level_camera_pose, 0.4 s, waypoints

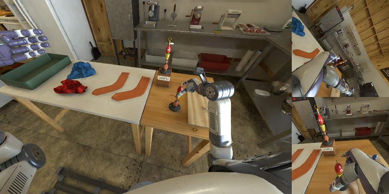R 203 413 454, -58 75 32, 49 0 87, 70, tips 15 -12 123, 15 104 124, 6 43 74, -10 40 65, -21 39 58. L -293 87 283, 97 -7 23, 22 -20 -96, 96, tips 15 12 123, 21 -106 124, 4 -106 125, -13 -107 122, -28 -104 102. Camera 1386, 0 73 69, 100 0 0
R551603363442575532549500587070t500500500i500500500m500500500r500500500l500500500 L427522321597493523522480404096t500500500i500500500m500500500r500500500l500500500

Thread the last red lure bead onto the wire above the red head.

R555598362442575532548500588050t500515501i500486500l500500501
